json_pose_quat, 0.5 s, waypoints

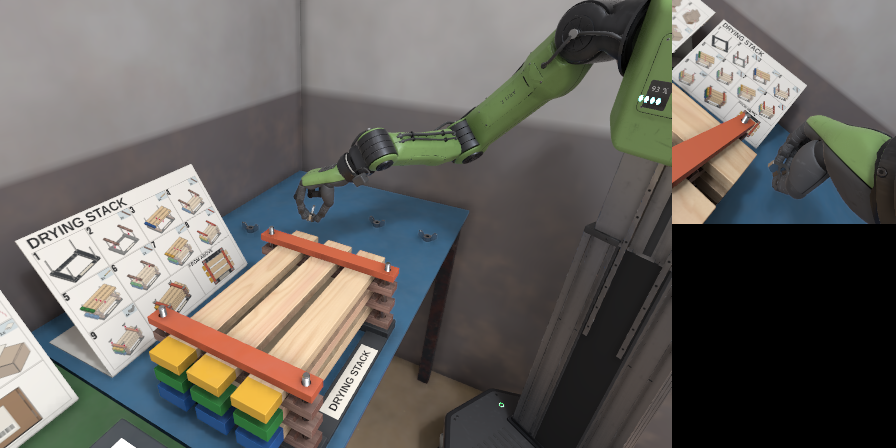R 479 -458 166, 12 -15 -98, 64 -74 20, 14, tips 15 31 124, 24 58 125, 6 62 126, -10 43 56. Base. Camera 845 276 609, -44 -75 -50, -87 50 3
{"arm": {"position": [0.479, -0.458, 0.166], "rotation": [0.094, 0.932, 0.348, 0.029], "gripper": 0.014, "thumb": [0.015, 0.031, 0.124], "index": [0.024, 0.058, 0.125], "middle": [0.006, 0.062, 0.126], "ring": [-0.010, 0.043, 0.056]}, "base": [0.000, 0.000, 0.000]}

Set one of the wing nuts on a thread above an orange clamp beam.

{"arm": {"position": [0.573, -0.446, 0.220], "rotation": [0.025, 0.945, 0.326, 0.000], "gripper": 0.000, "thumb": [0.015, 0.041, 0.122], "index": [0.023, 0.054, 0.124], "middle": [0.006, 0.057, 0.124]}}
